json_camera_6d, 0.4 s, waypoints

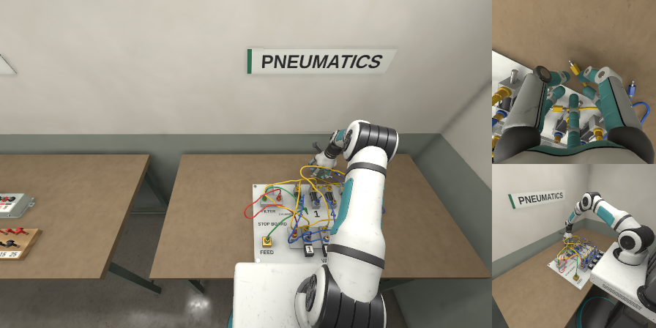R 383 43 1091, -11 59 80, 90 41 -18, 33, tips 0 -24 146, 23 -8 146, 15 20 146, -14 20 146, -23 -7 147. Base. Camera 933, 0 -64 -77
{"arm": {"position": [0.383, 0.043, 1.091], "rotation": [0.431, -0.696, 0.575, 0.896, 0.407, -0.178], "gripper": 0.033, "thumb": [0.000, -0.024, 0.146], "index": [0.023, -0.008, 0.146], "middle": [0.015, 0.020, 0.146], "ring": [-0.014, 0.020, 0.146], "little": [-0.023, -0.007, 0.147]}, "base": [0.000, 0.000, 0.000]}

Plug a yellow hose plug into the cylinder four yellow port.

{"arm": {"position": [0.378, 0.064, 1.133], "rotation": [0.477, -0.679, 0.558, 0.872, 0.444, -0.206], "gripper": 0.033, "thumb": [0.000, -0.024, 0.146], "index": [0.023, -0.008, 0.146], "middle": [0.015, 0.020, 0.146], "ring": [-0.015, 0.020, 0.146], "little": [-0.023, -0.007, 0.146]}, "base": [0.000, 0.000, 0.000]}
